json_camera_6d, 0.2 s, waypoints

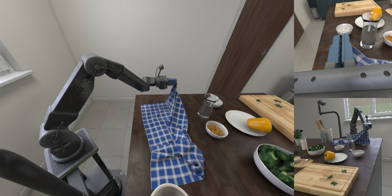R 177 -104 636, 100 1 -1, -1 52 -86, 2. Camera 492, 0 -81 -59
{"arm": {"position": [0.177, -0.104, 0.636], "rotation": [0.000, -0.857, -0.516, -0.013, 0.516, -0.857], "gripper": 0.002}}

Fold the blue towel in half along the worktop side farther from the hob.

{"arm": {"position": [0.170, -0.105, 0.641], "rotation": [-0.156, -0.847, -0.509, -0.028, 0.519, -0.855], "gripper": 0.004}}
